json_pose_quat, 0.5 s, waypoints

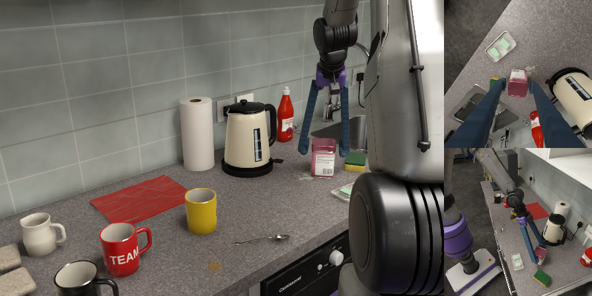R 332 -718 1007, 12 -40 -91, 96 28 1, 96. Camera 36 452 1489, 46 -80 -38, -87 -49 -3
{"arm": {"position": [0.332, -0.718, 1.007], "rotation": [0.173, 0.589, 0.779, -0.127], "gripper": 0.096}}

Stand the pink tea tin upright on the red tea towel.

{"arm": {"position": [0.336, -0.729, 0.979], "rotation": [0.176, 0.588, 0.779, -0.129]}}
